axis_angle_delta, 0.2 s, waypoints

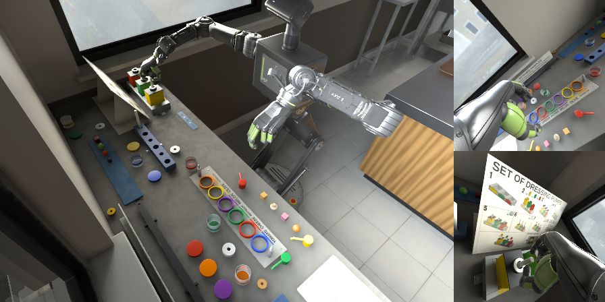R 510 -462 171, 2 -4 -100, 80 -60 4, 15, tips 17 25 107, 17 68 108, 6 44 68, -10 42 59, -22 40 54. L 425 328 348, -1 0 -100, -100 0 1, 58, tips 15 -11 124, 24 -83 125, 7 -83 125, -10 -40 66, -22 -39 60. Base. Camera 872 785 962, -38 -57 -73, -83 55 1

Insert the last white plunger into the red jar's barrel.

right position: 0.0 0.0 0.1; gripper: 1.4; thumb: 0.0 0.1 0.0; index: 0.0 0.0 0.0; middle: 0.0 0.0 0.5; ring: 0.0 -0.1 0.4; little: 0.1 -0.1 0.3
left position: 0.0 0.0 0.0; rotation: -0.96 0.28 0.01 0.1; gripper: 5.8; thumb: 0.0 -0.1 0.0; index: 0.0 0.0 0.0; middle: 0.0 0.1 0.0; ring: 0.0 0.0 0.0; little: 0.0 0.0 0.0
base: 0.0 0.0 0.0
